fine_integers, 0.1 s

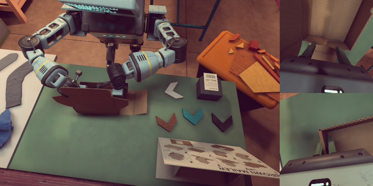R 505 -165 32, -44 -8 -90, -1 100 -8, 12. L 551 73 83, 1 -1 -100, -100 -3 -1, 66. Base. Camera 946 188 899, -46 -1 -89, -7 100 2
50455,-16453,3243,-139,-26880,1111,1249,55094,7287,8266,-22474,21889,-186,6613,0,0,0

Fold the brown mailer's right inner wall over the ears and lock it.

50246,-17241,1363,-421,-26555,2380,714,55187,7040,7366,-22469,21920,-28,6629,11,-3,-1
